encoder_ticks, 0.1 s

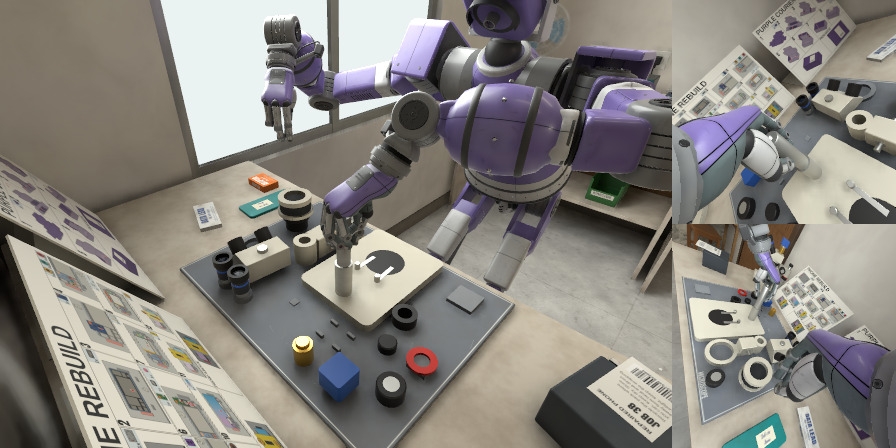R joints 64 67 1 117 91 -92 -7, 446 -309 218, 0 -1 -100, 76 65 0, 4, tips 15 37 125, 24 56 125, 6 57 125, -10 40 66. L joints 129 31 -94 103 65 -66 56, 570 9 145, 0 1 -100, -92 39 0, 8, tips 17 -36 123, 27 -67 126, 6 -50 120, -10 -43 56. Torso joints 335. Base. Camera 932 361 514, -58 -60 -55, -72 70 -1
2779,2815,2061,3375,3087,996,1971,4,15,37,125,24,56,125,6,57,125,-10,40,66,3512,2396,982,3221,2783,1300,2691,8,17,-36,123,27,-67,126,6,-50,120,-10,-43,56,335,0,0,2048

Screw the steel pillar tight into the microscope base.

2770,2816,2067,3374,3086,999,1966,4,15,37,124,24,56,125,6,57,125,-10,40,66,3509,2390,983,3220,2773,1288,2713,0,20,-76,99,19,-36,112,6,-50,120,-10,-42,56,336,0,0,2048
